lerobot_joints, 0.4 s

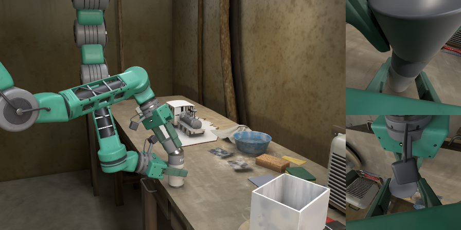R joints -61 -12 27 83 124 99 152, 322 142 134, 50 3 -87, -75 52 -41, 53. L joints -53 -30 32 62 78 100 84, 347 155 50, 72 60 -35, 64 -77 0, 51. Torso joints 430. Base. Camera 587 -778 502, -27 93 -26, 96 28 0
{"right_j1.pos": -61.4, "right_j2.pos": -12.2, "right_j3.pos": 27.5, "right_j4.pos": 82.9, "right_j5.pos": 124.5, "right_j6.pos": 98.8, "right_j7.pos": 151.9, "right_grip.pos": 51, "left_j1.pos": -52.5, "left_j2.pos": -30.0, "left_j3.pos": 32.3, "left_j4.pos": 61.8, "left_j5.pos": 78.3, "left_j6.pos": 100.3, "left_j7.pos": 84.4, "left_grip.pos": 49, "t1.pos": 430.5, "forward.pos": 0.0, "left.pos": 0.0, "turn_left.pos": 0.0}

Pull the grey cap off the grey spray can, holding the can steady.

{"right_j1.pos": -54.1, "right_j2.pos": -6.8, "right_j3.pos": 33.1, "right_j4.pos": 78.2, "right_j5.pos": 130.0, "right_j6.pos": 117.6, "right_j7.pos": 133.4, "right_grip.pos": 42, "left_j1.pos": -52.5, "left_j2.pos": -30.0, "left_j3.pos": 32.3, "left_j4.pos": 61.8, "left_j5.pos": 78.3, "left_j6.pos": 100.3, "left_j7.pos": 84.5, "left_grip.pos": 40, "t1.pos": 430.4, "forward.pos": -0.1, "left.pos": 0.2, "turn_left.pos": 0.0}
